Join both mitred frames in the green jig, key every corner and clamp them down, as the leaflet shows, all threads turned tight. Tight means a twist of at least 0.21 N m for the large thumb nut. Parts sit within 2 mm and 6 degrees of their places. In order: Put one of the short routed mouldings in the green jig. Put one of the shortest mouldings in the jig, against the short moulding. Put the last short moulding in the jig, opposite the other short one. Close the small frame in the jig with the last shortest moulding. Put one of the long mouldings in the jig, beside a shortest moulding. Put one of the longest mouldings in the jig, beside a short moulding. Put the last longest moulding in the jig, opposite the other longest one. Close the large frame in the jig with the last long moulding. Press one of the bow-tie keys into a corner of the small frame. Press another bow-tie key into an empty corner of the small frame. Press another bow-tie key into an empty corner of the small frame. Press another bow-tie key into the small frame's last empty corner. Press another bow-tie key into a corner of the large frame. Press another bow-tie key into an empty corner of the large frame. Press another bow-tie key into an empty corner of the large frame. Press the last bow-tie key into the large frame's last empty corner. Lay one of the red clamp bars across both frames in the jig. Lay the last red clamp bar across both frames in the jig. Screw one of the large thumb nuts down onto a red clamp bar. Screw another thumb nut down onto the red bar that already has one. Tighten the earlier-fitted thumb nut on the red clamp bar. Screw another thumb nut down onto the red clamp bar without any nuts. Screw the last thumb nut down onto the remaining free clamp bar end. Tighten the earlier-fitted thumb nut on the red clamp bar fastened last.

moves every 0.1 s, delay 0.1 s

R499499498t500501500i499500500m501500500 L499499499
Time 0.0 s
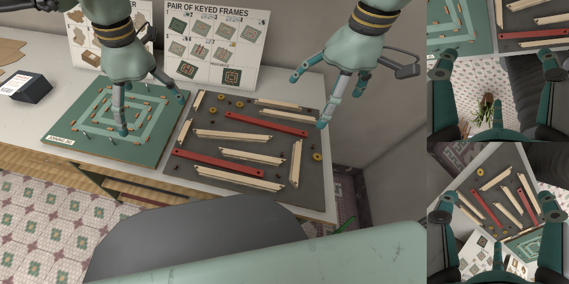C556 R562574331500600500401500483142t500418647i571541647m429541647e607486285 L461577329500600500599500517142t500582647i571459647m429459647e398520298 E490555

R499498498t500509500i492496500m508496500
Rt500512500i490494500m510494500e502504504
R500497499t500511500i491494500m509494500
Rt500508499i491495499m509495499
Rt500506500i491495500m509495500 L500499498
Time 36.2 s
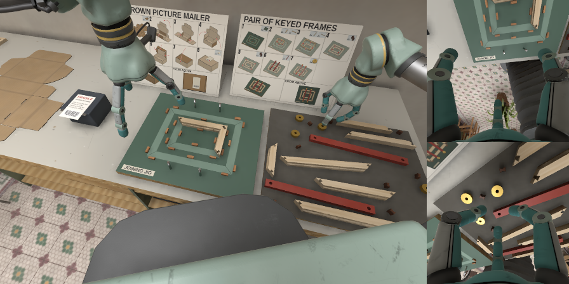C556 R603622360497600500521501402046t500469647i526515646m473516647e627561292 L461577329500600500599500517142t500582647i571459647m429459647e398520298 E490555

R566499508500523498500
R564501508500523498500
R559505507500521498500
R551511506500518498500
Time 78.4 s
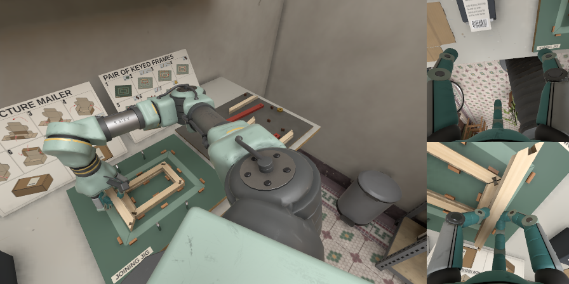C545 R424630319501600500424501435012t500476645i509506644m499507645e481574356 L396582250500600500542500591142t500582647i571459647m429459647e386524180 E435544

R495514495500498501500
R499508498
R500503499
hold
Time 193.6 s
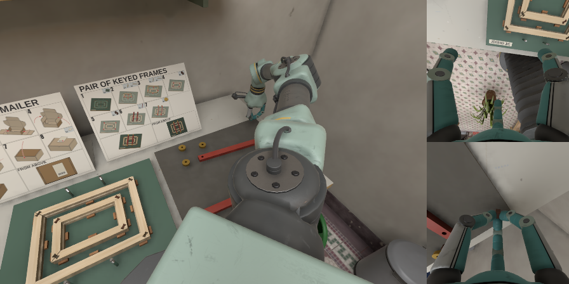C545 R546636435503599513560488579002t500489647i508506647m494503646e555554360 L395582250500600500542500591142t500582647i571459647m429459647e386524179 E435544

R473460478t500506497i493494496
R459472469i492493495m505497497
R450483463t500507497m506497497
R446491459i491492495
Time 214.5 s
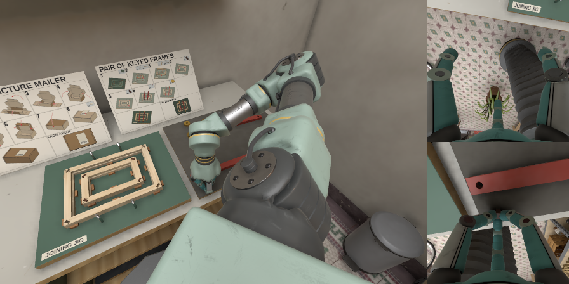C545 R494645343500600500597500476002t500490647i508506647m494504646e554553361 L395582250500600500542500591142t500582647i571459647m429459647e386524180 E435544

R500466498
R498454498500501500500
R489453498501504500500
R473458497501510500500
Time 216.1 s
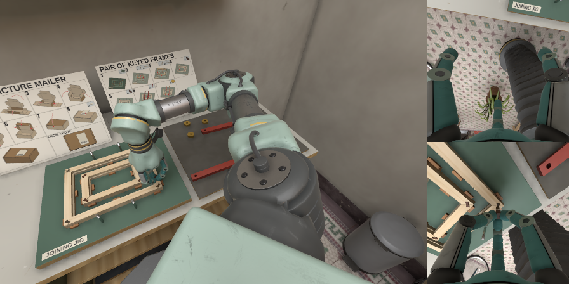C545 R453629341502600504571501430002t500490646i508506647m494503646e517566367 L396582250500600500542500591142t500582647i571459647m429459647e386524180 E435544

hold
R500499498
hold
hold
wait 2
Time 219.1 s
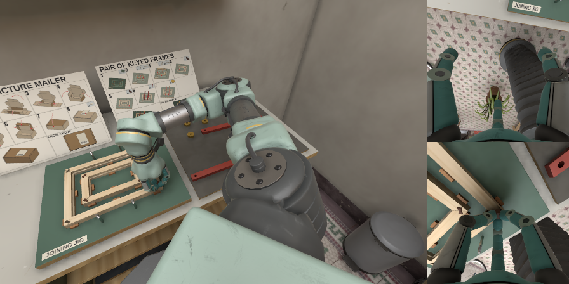C545 R453638341503600506571502429002t500490647i509506647m494503646e516571366 L396582250500600500542500591142t500582647i571459647m429459647e386524180 E435544

R500500499500500500500
R501500499500497500500
R501499499
hold
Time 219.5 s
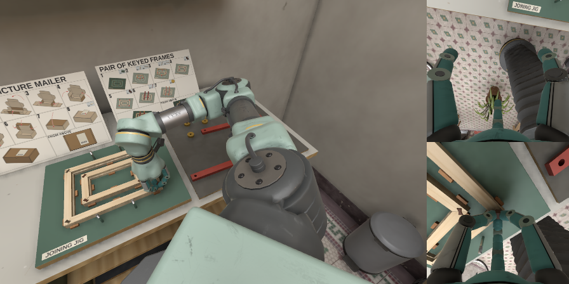C545 R453638341503600505571502430002t500490647i508505647m494503646e516571366 L396582250500600500542500591142t500582647i571459647m429459647e386524180 E435544

hold
hold
Rt500504498i496496497m503498498
Rt500499500i499500500m501500500
Rt500498500i501501500m499501500
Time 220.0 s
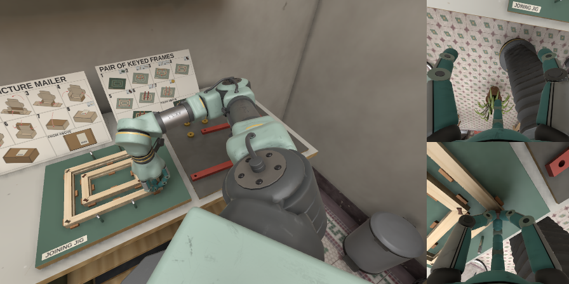C545 R453638341503600505571502430003t500489647i509506647m494503646e516571366 L396582250500600500542500591142t500582647i571459647m429459647e386524180 E435544

Rt500497500i502501500m497502500
Rt500496500i504502500m496502500
Rt500492500i508504500m492505500
Rt500491500i509504500m492505501
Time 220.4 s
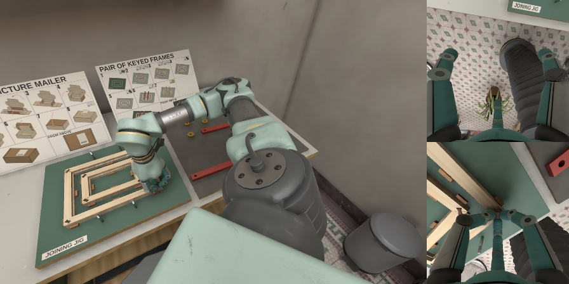C545 R453638341503600505571502430011t500485646i512508647m490505646e516571366 L396582250500600500542500591142t500582647i571459647m429459647e386524180 E435544

Rt500492500i505502500m492505501
Rt500498500m493504501
Rt500502500m496502501
R500498498m499500500
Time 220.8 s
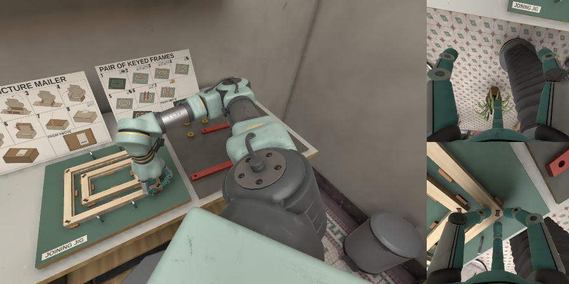C545 R453638341503600505571502430025t500479646i517510647m482510647e516571366 L396582250500600500542500591142t500582647i571459647m429459647e386524180 E435544

Rm501499500
R501494499
R501489502500500501500
R503486507498500502500
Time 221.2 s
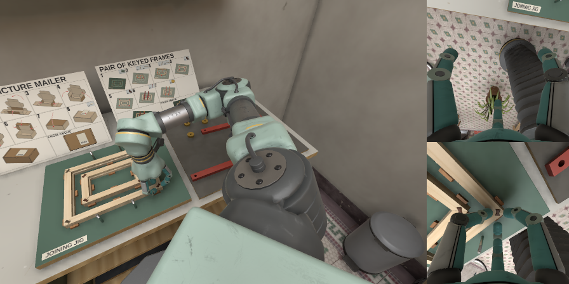C545 R453637341502600505571502430023t500481646i517510647m483510647e516570366 L396582250500600500542500591142t500582647i571459647m429459647e386524180 E435544

R505488515496501502500
R506493518496501502500
R505498514497500502500
R503503506
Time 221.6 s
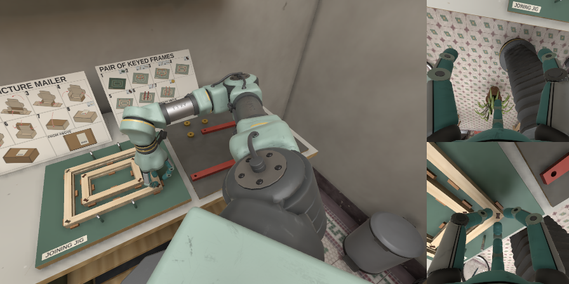C545 R455634346500600501571501430023t500481646i517510647m483510647e521568366 L396582250500600500542500591142t500582647i571459647m429459647e386524180 E435544

R501507501
R500508499500500500500
R500507499
R501504499
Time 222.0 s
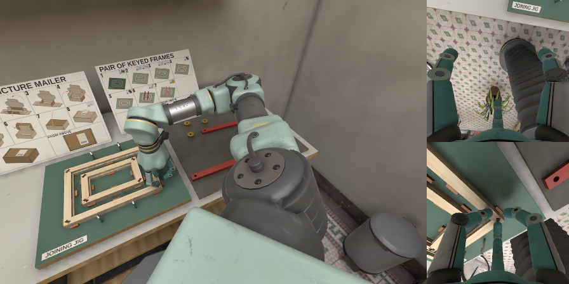C545 R455637346500600501571501430023t500481646i517510647m483510647e522568366 L396582250500600500542500591142t500582647i571459647m429459647e386524180 E435544

hold
R501500499500500500500
hold
Rm500501500
Rm500501501
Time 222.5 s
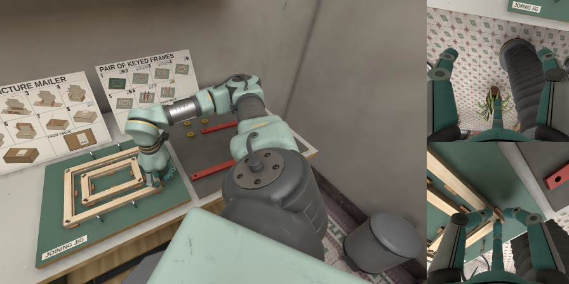C545 R455638347500600500571500430023t500481646i517510647m483509646e522569366 L396582250500600500542500591142t500582647i571459647m429459647e386524180 E435544

hold
Rm500501501
R501498499
R503487500500501500500 L501499499
R508475502500503500500
R522468508500510500500
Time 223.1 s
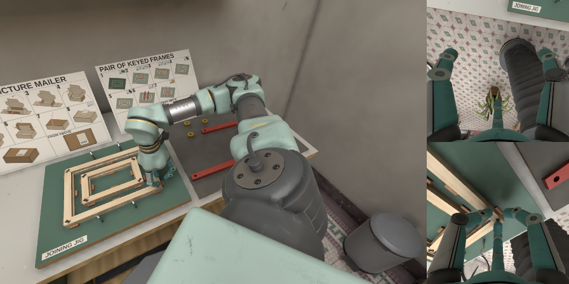C545 R456634347500600500570500429023t500481646i517510647m483510647e523567366 L396582250500600500542500591142t500582647i571459647m429459647e386524180 E435544

R538470515500517500500
R552479521500524500500
R560488525500527500500
R563495527500529500500
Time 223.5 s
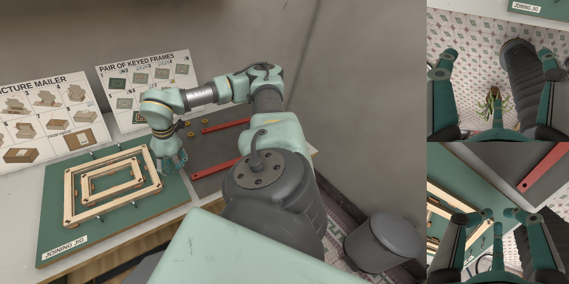C545 R470627353500600500552500414023t500481646i517510647m483510647e540558365 L396582250500600500542500591142t500582647i571459647m429459647e386524180 E435544

R564498528500530500500
R564498528500530500500
R564498527500530500500
R565498527500530500500e544469475
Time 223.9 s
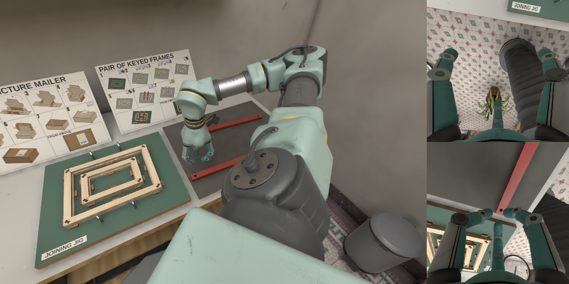C545 R492627363499600500519500402023t500481646i517510647m483510647e559545358 L396582250500600500542500591142t500582647i571459647m429459647e386524180 E435544

R565498528500530500500
R565498528500530500500
R565499528500530500500
R565499527500530499500
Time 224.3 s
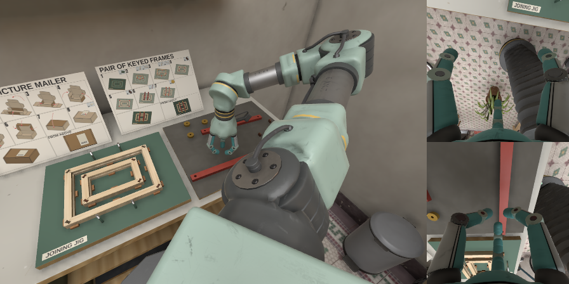C545 R514627373499600500483500401023t500481646i517510647m483510647e573537349 L395582250500600500542500591142t500582647i571459647m429459647e386524180 E435544

R565498528501530500500
R564498528501530500500e522494479
R564498528501529500500
R563500527500529500500
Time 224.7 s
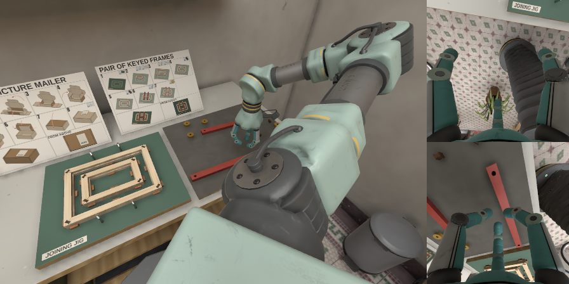C545 R535627383499600500450500414023t500481646i517510647m483510647e581533341 L395582250500600500542500591142t500582647i571459647m429459647e386524180 E435544

R561502526500528500500
R554508523500525500500
R545515519500521499500
R531520512500514499500
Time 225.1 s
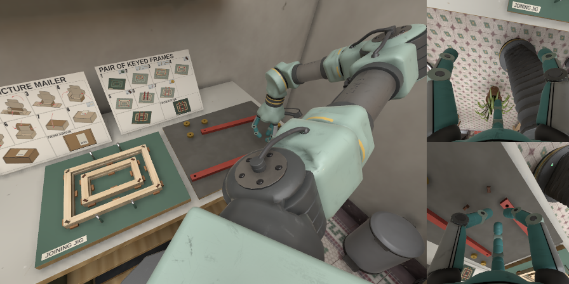C545 R554630392499600500426499433023t500481646i517510647m483510647e584534339 L395582250500600500542500591142t500582647i571459647m429459647e385524180 E435544

R517520506501508499500e498516506
R507514502e499511503
R503507500501501500500
R502502499
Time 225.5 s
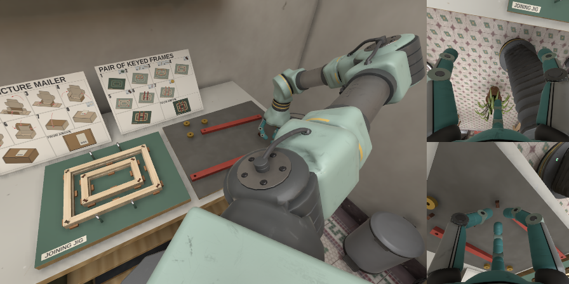C545 R559635394500600500421500438023t500481646i517510647m483510647e584537339 L395582250500600500542500591142t500582647i571459647m429459647e386524180 E435544

hold
hold
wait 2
R500504499500497500500
R500510498500494500500
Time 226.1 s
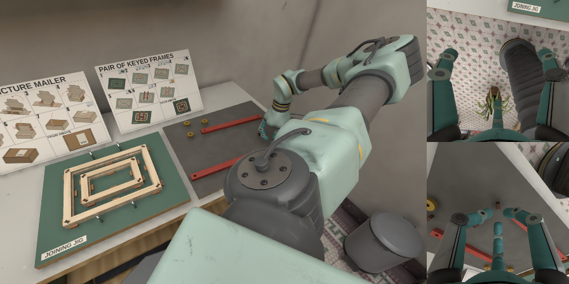C545 R559636394500600500422500438023t500481646i517510647m483510647e583538340 L395582250500600500542500591142t500582647i571459647m429459647e386524180 E435544

R500516498500493500500
R500518499500494500500
R501517499
R501514499500498500500
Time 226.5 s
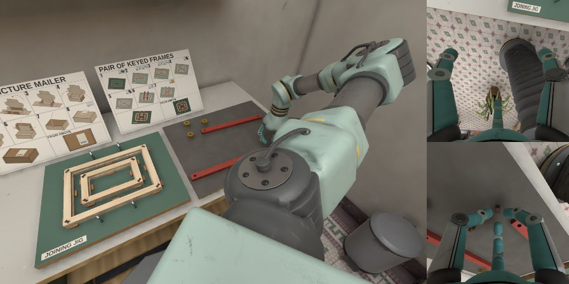C545 R559642394500600500426500432023t500481646i517510647m483510647e582541342 L395582250500600500542500591142t500582647i571459647m429459647e386524180 E435544

R500509499
hold
hold
R501499498
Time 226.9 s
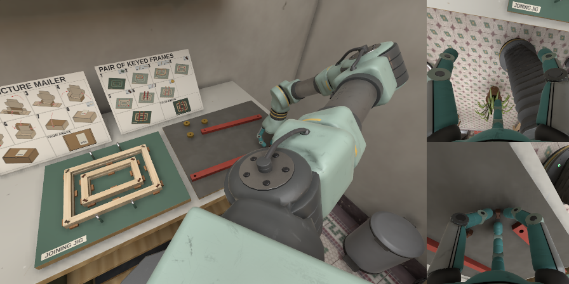C545 R559645394500600500427500432023t500481646i517510647m483510647e581542343 L395582250500600500542500591142t500582647i571459647m429459647e386524180 E435544

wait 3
Rt500504500i496498500m504497499
Ri496497500m505497499
Rt500505500i495497500m505497500
Rt500505500i495497500m504497500
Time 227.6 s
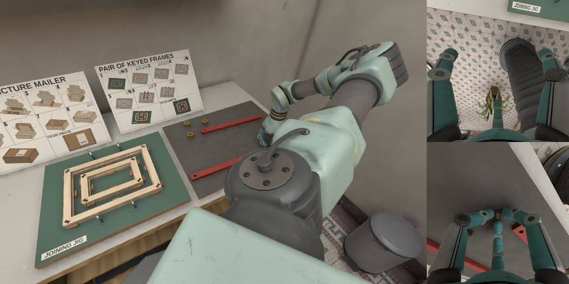C545 R559645394500600500427500432015t500485646i514508647m487508646e581542343 L395582250500600500542500591142t500582647i571459647m429459647e386524180 E435544

Rt500505500i495497500m504497500
Rt500505500i495497500m505497500
Rt500505500i495497500
Rt500499500i500500499m505497500
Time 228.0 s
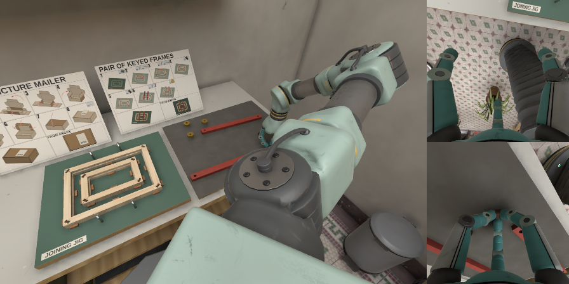C545 R559645394500600500427500432005t500489647i510506648m492505647e581542343 L395582250500600500542500591142t500582647i571459647m429459647e386524180 E435544

Rt500501499i497498498
Rt500505497i493495496m504498497
Rt500509496i490494495m506497495
Rt500508497m505497496
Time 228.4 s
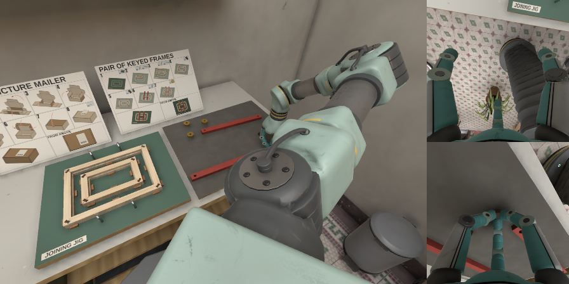C545 R559645394500600500427500432002t500490647i508506647m494503646e581542343 L395582250500600500542500591142t500582647i571459647m429459647e386524180 E435544

Ri492494496
Ri493493495
Rm506497497
hold
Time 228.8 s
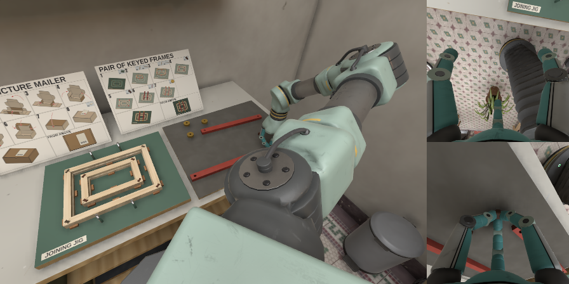C545 R559645394500600500427500432002t500490647i508506647m494504646e581542343 L395582250500600500542500591142t500582647i571459647m429459647e386524180 E435544

R500496499i493492495m506497496
R500485499t500507496
R500471499
R498457498i492492495
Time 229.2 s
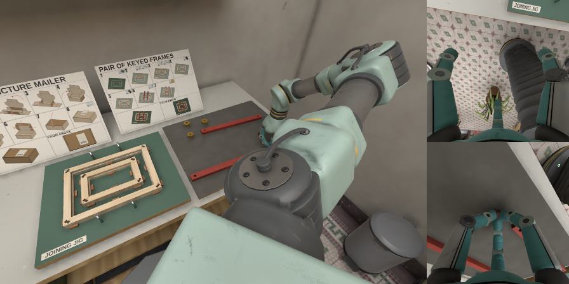C545 R559641394500600500427500432002t500490647i508506647m494503646e582540342 L395582250500600500542500591142t500582647i571459647m429459647e386524180 E435544

R493449498e506479490
R477454497e500482496
R459464497e492490506
R443478496500499499500e483498516
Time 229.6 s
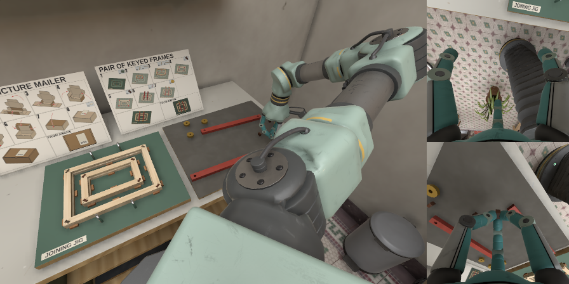C545 R552626394500600500427500432002t500490647i508506647m494503646e583533339 L395582250500600500542500591142t500582647i571459647m429459647e385524180 E435544

R434488496i493491495e477505523
R430495496e472510527
R430497496e469516529
R430498495499499500500
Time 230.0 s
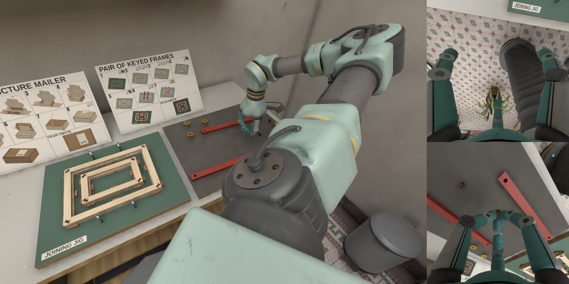C545 R530624393501600500427501431002t500490647i508505647m494503645e575535347 L395582250500600500542500591142t500582647i571459647m429459647e386524180 E435544

R430498495
R429498495
R429499495t500508496i492491495m505497498
R429499495500500499500
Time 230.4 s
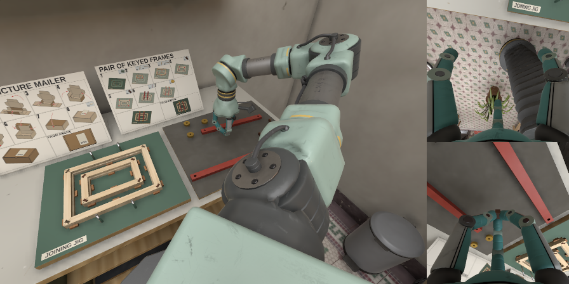C545 R505624391501600499428500430002t500490647i509505647m494503645e562543357 L395582250500600500542500591142t500582647i571459647m429459647e386524180 E435544

R429499495
R429498495501499499500
R429498496
R429498495
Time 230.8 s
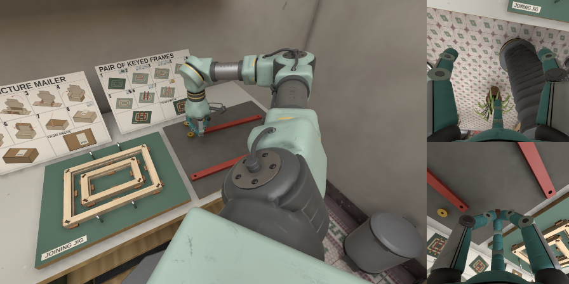C545 R481624390503600499429502430002t500490647i509505647m494503646e545555364 L396582250500600500542500591142t500582647i571459647m429459647e386524180 E435544

R429498495500499500500e433524511
R429498495
R429498495
R430499495
